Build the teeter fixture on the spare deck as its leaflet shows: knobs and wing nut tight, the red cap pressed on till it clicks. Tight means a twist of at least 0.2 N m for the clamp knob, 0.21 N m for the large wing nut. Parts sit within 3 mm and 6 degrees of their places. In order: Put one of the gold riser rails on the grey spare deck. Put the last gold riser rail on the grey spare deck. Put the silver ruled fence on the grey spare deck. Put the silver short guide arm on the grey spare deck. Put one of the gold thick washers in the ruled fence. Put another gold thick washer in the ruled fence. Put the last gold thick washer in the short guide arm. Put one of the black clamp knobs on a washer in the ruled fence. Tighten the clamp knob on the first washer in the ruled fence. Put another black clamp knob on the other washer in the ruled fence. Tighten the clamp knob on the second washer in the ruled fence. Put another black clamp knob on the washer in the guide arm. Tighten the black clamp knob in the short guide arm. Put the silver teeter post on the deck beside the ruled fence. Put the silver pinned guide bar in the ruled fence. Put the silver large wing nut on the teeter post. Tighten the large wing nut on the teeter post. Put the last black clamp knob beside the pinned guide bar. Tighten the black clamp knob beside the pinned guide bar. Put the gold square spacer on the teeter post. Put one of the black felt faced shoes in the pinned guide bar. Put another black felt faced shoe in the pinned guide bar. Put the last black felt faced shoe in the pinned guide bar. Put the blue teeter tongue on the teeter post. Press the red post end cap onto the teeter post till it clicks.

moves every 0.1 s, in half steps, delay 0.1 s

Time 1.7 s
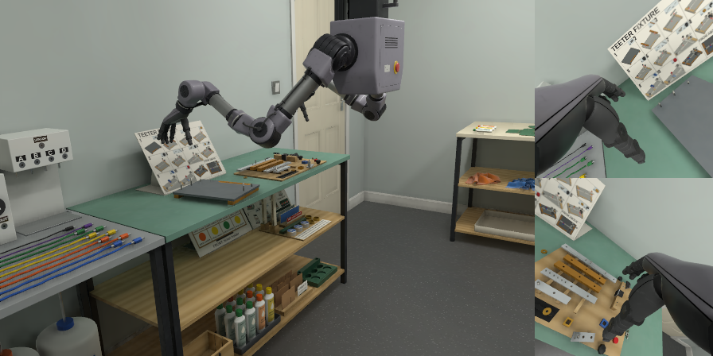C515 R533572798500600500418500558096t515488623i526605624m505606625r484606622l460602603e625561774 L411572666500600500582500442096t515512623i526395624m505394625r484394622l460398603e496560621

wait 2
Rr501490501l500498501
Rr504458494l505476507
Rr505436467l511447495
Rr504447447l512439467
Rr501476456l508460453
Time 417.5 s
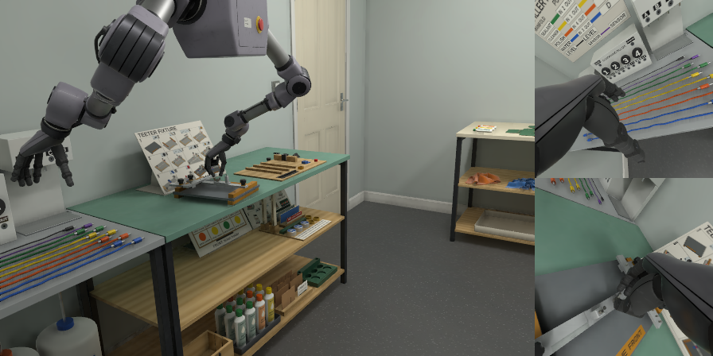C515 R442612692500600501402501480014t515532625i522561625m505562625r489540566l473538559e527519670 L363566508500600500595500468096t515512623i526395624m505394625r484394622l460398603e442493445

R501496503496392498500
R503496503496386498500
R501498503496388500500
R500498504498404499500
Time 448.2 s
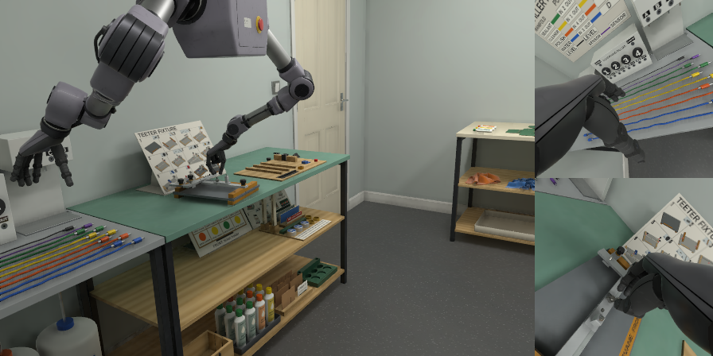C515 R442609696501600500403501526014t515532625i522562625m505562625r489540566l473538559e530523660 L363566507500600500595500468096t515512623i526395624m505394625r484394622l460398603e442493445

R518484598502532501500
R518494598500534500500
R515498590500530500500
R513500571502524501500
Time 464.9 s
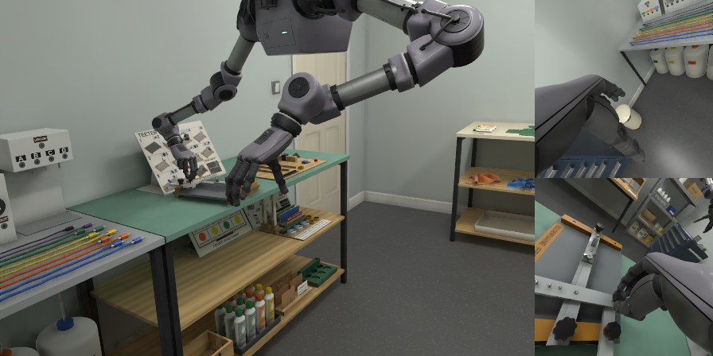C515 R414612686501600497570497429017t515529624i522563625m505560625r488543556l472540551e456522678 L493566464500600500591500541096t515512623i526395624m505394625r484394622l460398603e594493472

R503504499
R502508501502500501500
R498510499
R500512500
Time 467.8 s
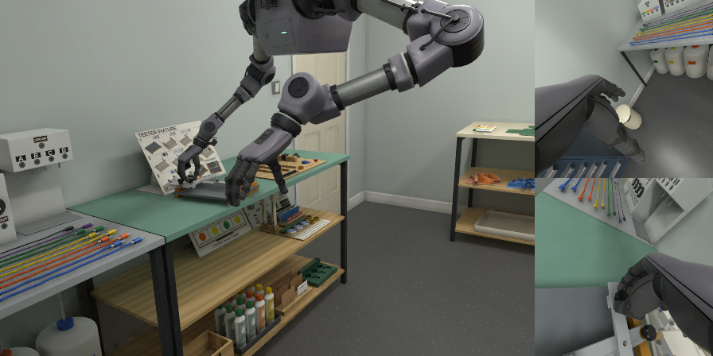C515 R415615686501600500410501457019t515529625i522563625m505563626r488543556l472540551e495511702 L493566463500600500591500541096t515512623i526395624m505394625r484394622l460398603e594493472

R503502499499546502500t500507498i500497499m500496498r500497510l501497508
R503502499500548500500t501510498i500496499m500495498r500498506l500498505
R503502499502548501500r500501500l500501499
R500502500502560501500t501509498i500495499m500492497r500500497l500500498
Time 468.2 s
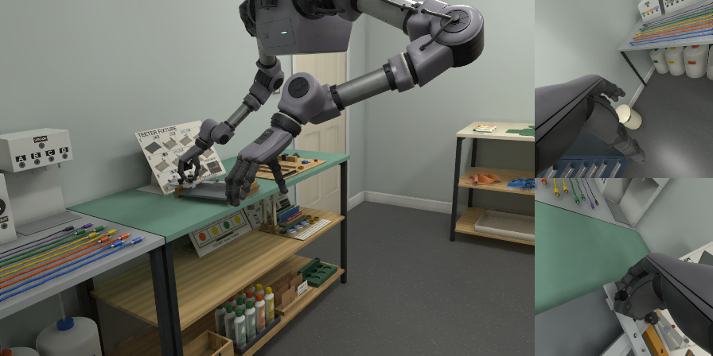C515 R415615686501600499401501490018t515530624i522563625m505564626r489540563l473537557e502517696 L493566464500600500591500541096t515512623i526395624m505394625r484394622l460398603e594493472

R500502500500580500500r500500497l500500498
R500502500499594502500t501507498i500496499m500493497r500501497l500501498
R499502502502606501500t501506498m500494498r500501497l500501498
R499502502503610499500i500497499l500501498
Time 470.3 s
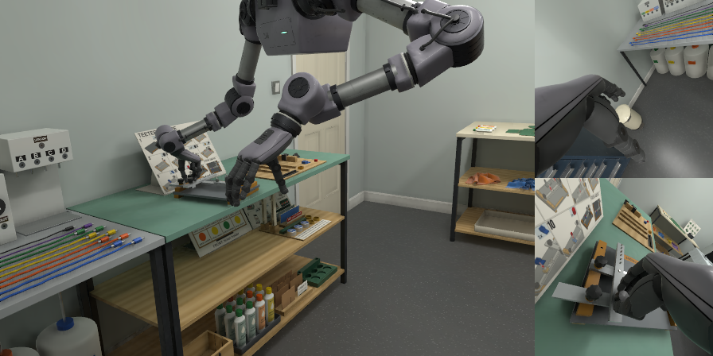C515 R414615687500600500571500571019t515528625i522562625m505563626r488543556l472540550e472536664 L493566464500600500591500541096t515512623i526395624m505394625r484394622l460398603e594493472

R501500498500434500500t500499500m500501500
R501502498500412500500t500496500i500504500m500504500
R501502498500396500500t500496500
R501500498499390502500t500497500
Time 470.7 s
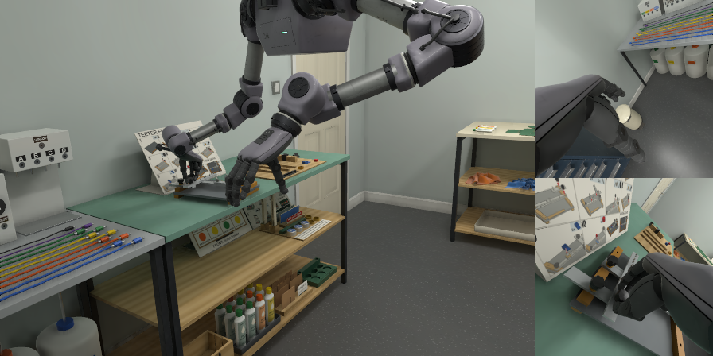C515 R414616687500600500534500594023t515526625i522565625m505565626r488543556l472540550e482538666 L493566464500600500591500541096t515512623i526395624m505394625r484394622l460398603e594493472

R501498498499390502500t500500499r500498503l500499503
R500498500499386502500t500501500i500501500r500497506l500499504
R499498497499386502500r500497507l500499505
R501498498499388502500r500498506l500499505
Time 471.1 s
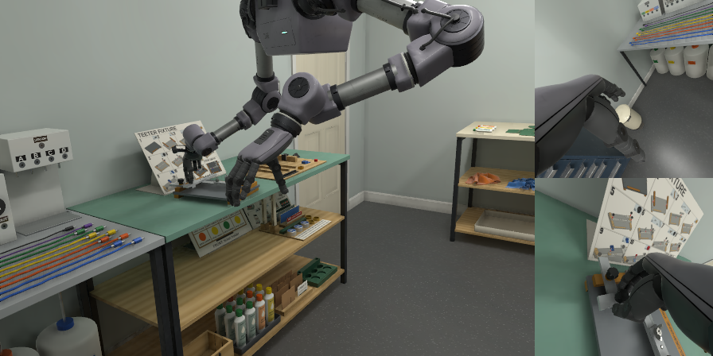C515 R414616687501600500454500589028t515524624i522567625m505568626r488542558l472539553e499533676 L493566463500600500591500541096t515512623i526395624m505394625r484394622l460398603e594493472

R503498499499390502500t500501500r500500505l500499504
R503498499497402501500r500500503l500499504
R501498498497416501500l500499502
R500498500497426501500
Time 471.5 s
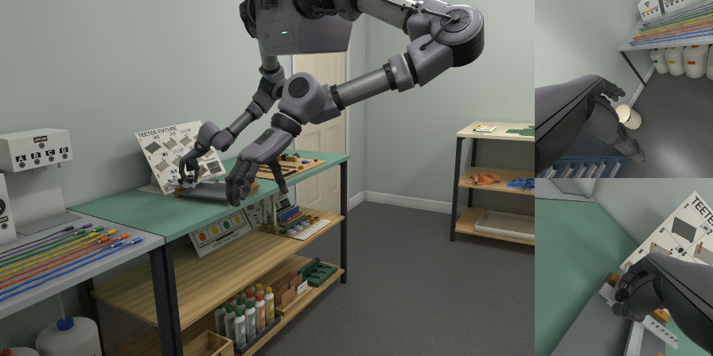C515 R415616686501600501405501531028t515525625i522568625m505568626r489540565l473538558e505523690 L493566464500600500591500541096t515512623i526395624m505394625r484394622l460398603e594493472

R501500503497438501500
R499498502497450501500
R500498500499456502500
R499498502500458500500
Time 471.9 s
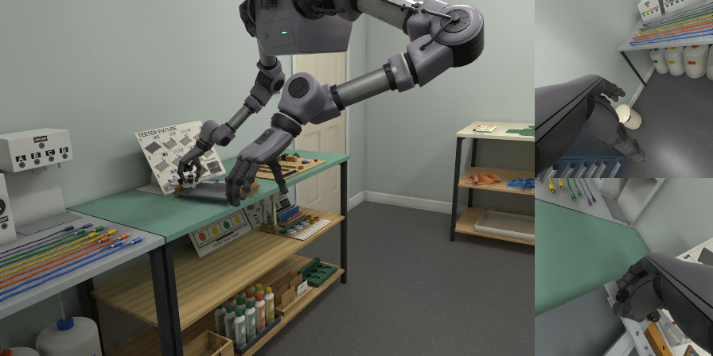C515 R415616686500600500401500484028t515525625i522568625m505568626r489540566l473538559e502517696 L493566464500600500591500541096t515512623i526395624m505394625r484394622l460398603e594493472

R501500503501456498500
R499500502501456498500
R500500500500456500500
R500498500498456499500
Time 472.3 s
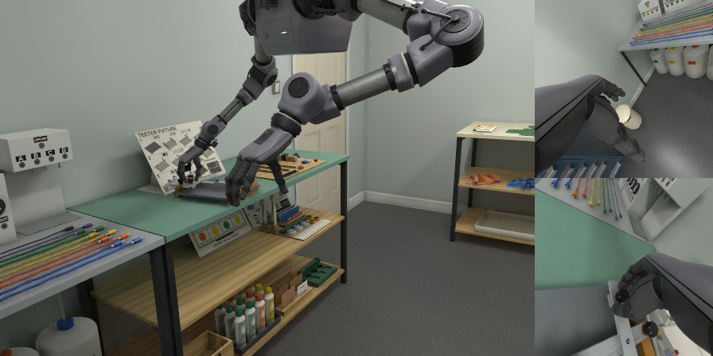C515 R415616687500600501411500454028t515525625i522568625m505568626r489540566l473538559e494511701 L493566464500600500591500541096t515512623i526395624m505394625r484394622l460398603e594493472

R501496498499456497500
R501498498501454498500
R500500500501432498500
R499500502499406497500
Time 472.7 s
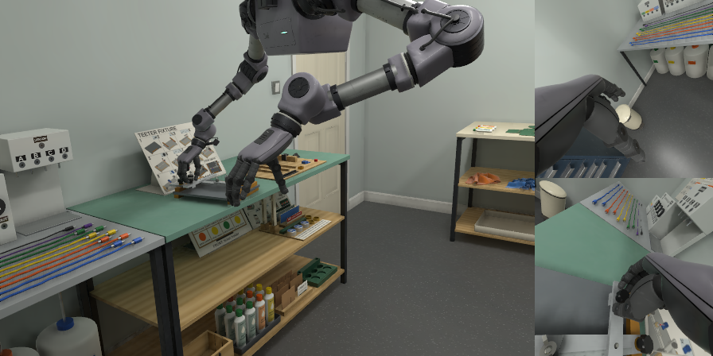C515 R415616687500600501431500428028t515525625i522568625m505568626r489540566l473538559e485508703 L493566464500600500591500541096t515512623i526395624m505394625r484394622l460398603e594493472

R497496503498392499500
R501498503499388497500
R504500502502388496500
R502502501502390496500
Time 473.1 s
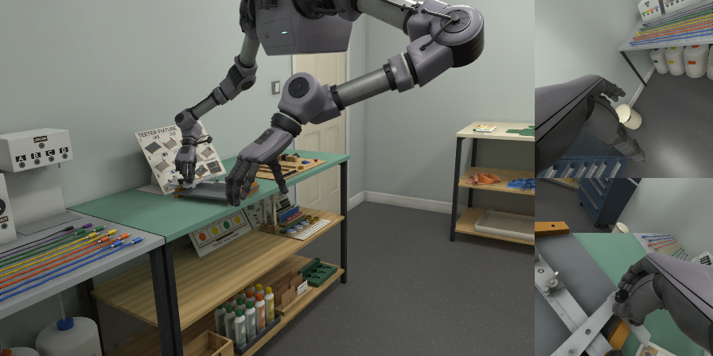C515 R415615687498600500498500400028t515525625i522568625m505568626r489540566l473538559e471516694 L493566464500600500591500541096t515512623i526395624m505394625r484394622l460398603e594493472

R500500500502402496500
R500498500502424496500
R501500503503452497500
R502500501503480497500
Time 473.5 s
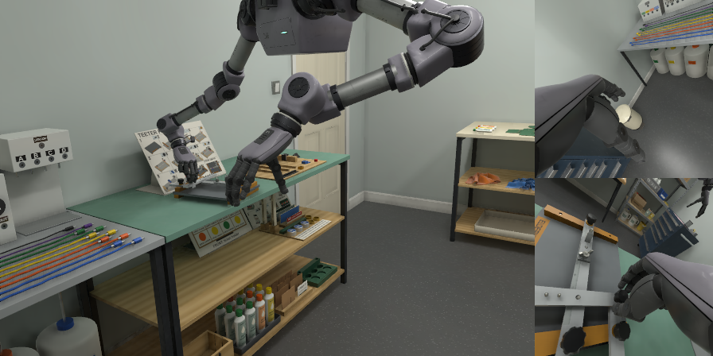C515 R415615687499600499563500422028t515525625i522568625m505568626r489540566l473538559e458522679 L493566464500600500591500541096t515512623i526395624m505394625r484394622l460398603e594493472

hold
hold
hold
hold
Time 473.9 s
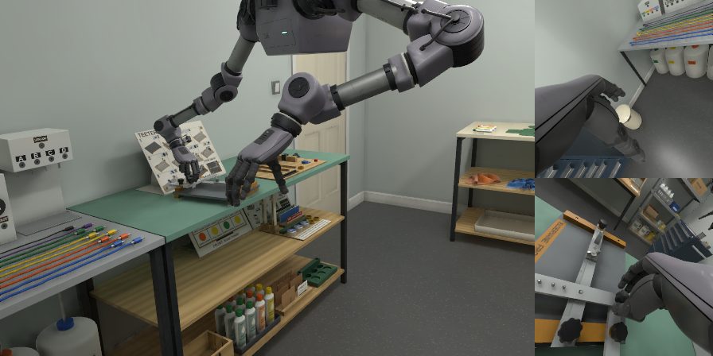C515 R415615687500600500570500428028t515525625i522568625m505568626r489540566l473538559e457523677 L493566464500600500591500541096t515512623i526395624m505394625r484394622l460398603e594493472

Rt500503500i500498500m500496500
R500500500500502500500t500506500i500495500m500494500
R500500500500504500500
R500500500500512500500t500501499i500500499m500499499
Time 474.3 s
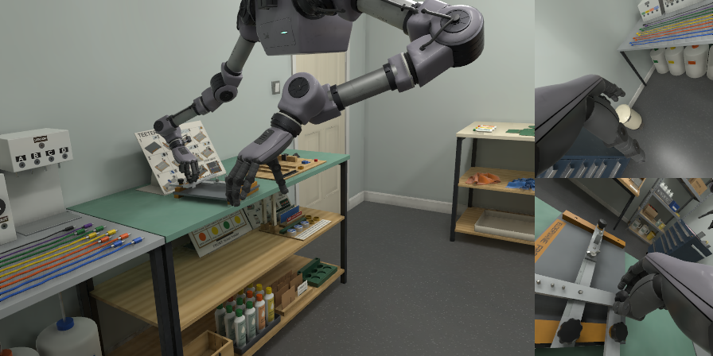C515 R415615687500600500569500428022t515528625i522565625m505564626r489540566l473538559e457523677 L493566464500600500591500541096t515512623i526395624m505394625r484394622l460398603e594493472

R500502500500538500500t500505498i500500499m500498498
R502502501500566500500t501510497i500498499m500495497r500500497l500500498
R502500501500588500500t501514496i500495499m500493497
R503500499500602500500r500500497l500500497
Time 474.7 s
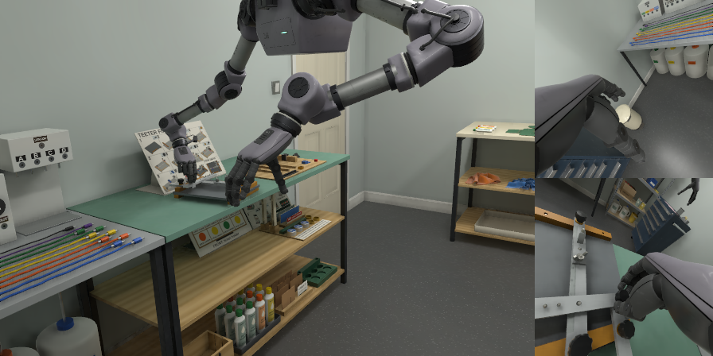C515 R415616687500600501540501408019t514530624i522564624m505564625r489540564l473538558e460521682 L493566464500600500591500541096t515512623i526395624m505394625r484394622l460398603e594493472

R503498497499612502500t502512497i500495499r500500497
R503498497497610501500l500500498
R503498497497606501500t503512497r500500497l500500498
R503500499499598502500r500501497l500500498
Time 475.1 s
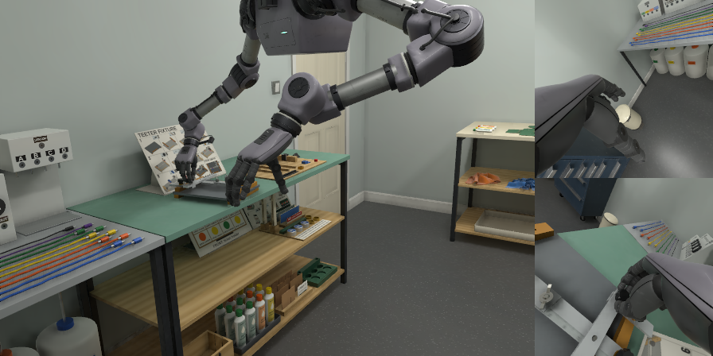C515 R415616687501600501462501408018t514530624i522564625m505564625r489540561l473538556e476513698 L493566464500600500591500541096t515512623i526395624m505394625r484394622l460398603e594493472

R503500499499582502500
R503500499499560502500m500493498r500501498l500501498
R501500498499548502500
R501500498499544502500i499494498r500501498l500501498
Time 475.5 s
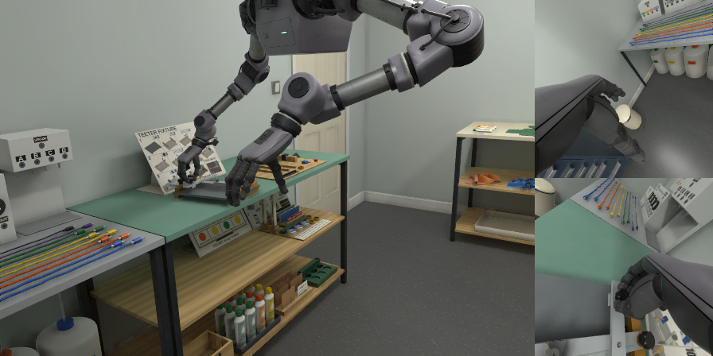C515 R415616687501600500419501441018t515531624i522564625m505564625r488541558l473538553e488508703 L493566464500600500591500541096t515512623i526395624m505394625r484394622l460398603e594493472

R501500498499542502500
R501500498501544503500
R501500498501546503500r500501499l500501499
R502500496502546501500
